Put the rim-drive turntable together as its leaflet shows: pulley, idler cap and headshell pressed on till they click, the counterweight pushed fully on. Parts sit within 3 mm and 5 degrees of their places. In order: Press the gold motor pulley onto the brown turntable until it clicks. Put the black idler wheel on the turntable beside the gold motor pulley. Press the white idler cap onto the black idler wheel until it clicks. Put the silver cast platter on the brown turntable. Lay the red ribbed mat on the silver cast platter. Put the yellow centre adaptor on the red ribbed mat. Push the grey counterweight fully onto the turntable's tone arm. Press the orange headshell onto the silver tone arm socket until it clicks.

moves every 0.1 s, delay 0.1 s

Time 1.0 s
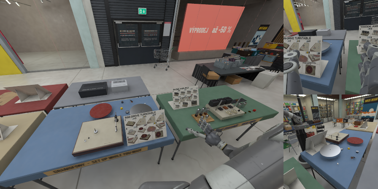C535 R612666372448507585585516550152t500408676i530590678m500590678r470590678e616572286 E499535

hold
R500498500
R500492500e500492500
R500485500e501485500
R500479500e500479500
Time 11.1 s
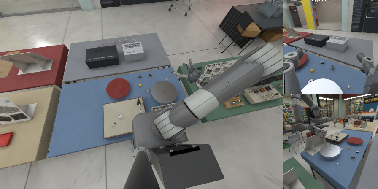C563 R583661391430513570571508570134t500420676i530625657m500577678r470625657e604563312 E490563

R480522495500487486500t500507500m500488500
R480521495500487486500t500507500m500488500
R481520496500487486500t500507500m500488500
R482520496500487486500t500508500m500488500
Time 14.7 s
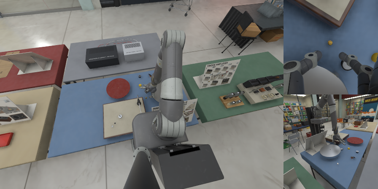C563 R519743369480598492439494579039t500467676i530621660m500530678r470621660e540580358 E490563

R490521493t500505500m500495500
R494513496t500505500m500495500
R498506498t500505500m500495500
Rt500505500m500495500
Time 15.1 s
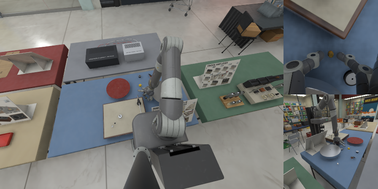C563 R516751366480598492439494579028t500473676i530621660m500524678r470621660e541586361 E490563

Rt500505500m500495500
Rt500505500m500495500
Rt500505500m500495500
Rt500505500m500495500
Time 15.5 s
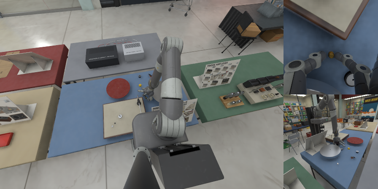C563 R515751366480598492439494579017t500478676i530621660m500518678r470621660e541586361 E490563

Rt500505500m500495500
Rt500505500m500495500
Rt500501500m500499500
Rt500508496i500502498m500487494r500502498
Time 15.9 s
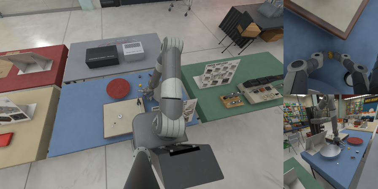C563 R515751366480598492439493579010t500481676i530621660m500515679r470621660e541586361 E490563

Rt500516493i500498501m500475487r500498501
R500499501t500522489i500495504m500467481r500495504
R504490503i500494505r500494505
R508480506t500516493i500494504m500476488r500495504
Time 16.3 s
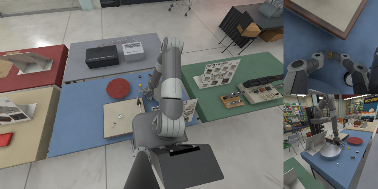C563 R516749367480598493439493579006t500483675i530613667m500512677r470613667e541584360 E490563

R510474508t500510496i500495504m500484493r500495504
R510476507t500509497
R505485504i500495503m500484493
Rt500509497i500496502m500486494r500499501
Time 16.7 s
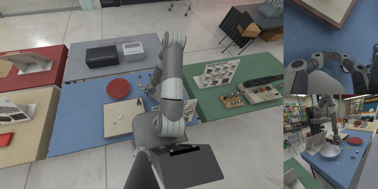C563 R520740370479598493439493579007t500483675i530608670m500513677r470608670e540575357 E490563

Rr500498501
Ri500497502r500499500
R500498500i500495502
R500487500i500496502r500504497
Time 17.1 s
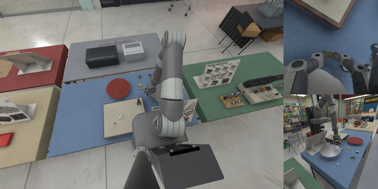C563 R520739370479598493439493579007t500482675i530603673m500513677r470602674e540575356 E490563

R499474499
R496461495500499500500i500496502e483463480
R491453491t500511496m500484494
R485451487499499500500t500513495i500497501m500481492
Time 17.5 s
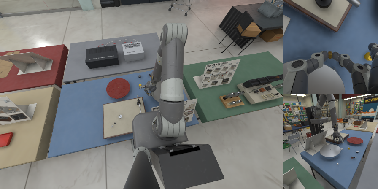C563 R518724368479598493438492578007t500483675i530598675m500513677r470601674e534560348 E490563

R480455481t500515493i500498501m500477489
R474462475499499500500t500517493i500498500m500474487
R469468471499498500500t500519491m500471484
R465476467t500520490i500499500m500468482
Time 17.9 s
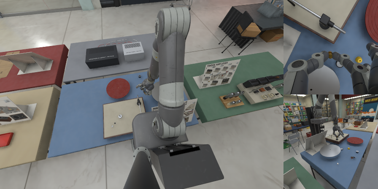C563 R507706357479598492437493577006t500483675i530595676m500512678r470601674e525544333 E490563

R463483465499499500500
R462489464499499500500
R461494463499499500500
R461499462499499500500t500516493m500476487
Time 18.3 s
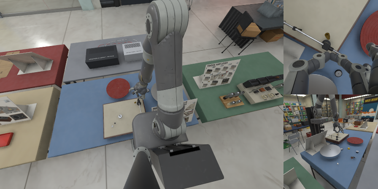C563 R490701342480598491436494576000t500488673i530595676m500505674r470601674e517538323 E490563

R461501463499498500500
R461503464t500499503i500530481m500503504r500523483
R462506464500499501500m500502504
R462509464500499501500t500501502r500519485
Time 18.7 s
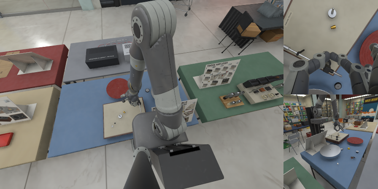C563 R473702325480598491434494575000t500486675i530618663m500508678r470617664e508539321 E490563

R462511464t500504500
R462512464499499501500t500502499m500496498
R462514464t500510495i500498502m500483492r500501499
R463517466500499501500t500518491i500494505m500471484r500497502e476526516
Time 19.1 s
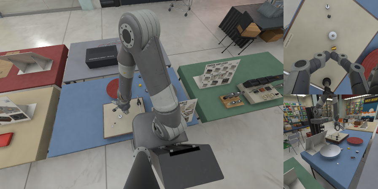C563 R456708309480598490434495575000t500488676i530624658m500507678r470621661e497546324 E490563

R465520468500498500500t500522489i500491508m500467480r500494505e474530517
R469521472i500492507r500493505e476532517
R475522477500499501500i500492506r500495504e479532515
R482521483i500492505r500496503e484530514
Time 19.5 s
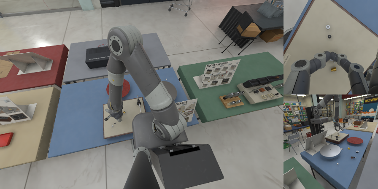C563 R443718296481598489432495573000t500489675i530614666m500505677r470612667e485559329 E490563

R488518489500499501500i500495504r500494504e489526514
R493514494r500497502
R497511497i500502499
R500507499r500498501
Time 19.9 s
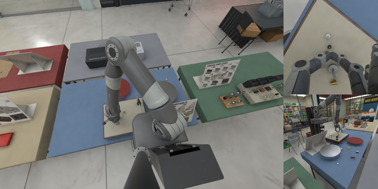C563 R439725293481597489431495573000t500489675i530608670m500505677r470608670e481569333 E490563

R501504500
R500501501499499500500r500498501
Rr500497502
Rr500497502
